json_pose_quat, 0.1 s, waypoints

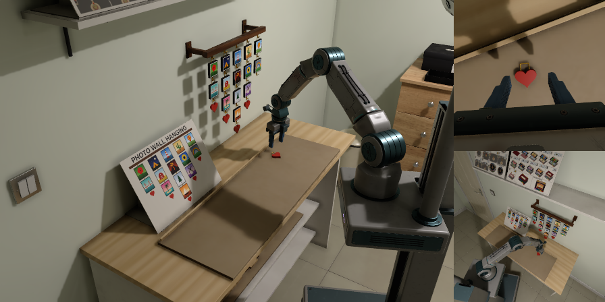R 421 -478 81, 5 -10 -99, -63 -77 4, 59. Base. Camera 388 1290 1061, 13 -85 -50, -99 -14 -1
{"arm": {"position": [0.421, -0.478, 0.081], "rotation": [0.036, 0.941, -0.334, 0.041], "gripper": 0.059}, "base": [0.000, 0.000, 0.000]}

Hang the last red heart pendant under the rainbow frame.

{"arm": {"position": [0.418, -0.470, 0.050], "rotation": [-0.001, 0.941, -0.337, 0.001]}}
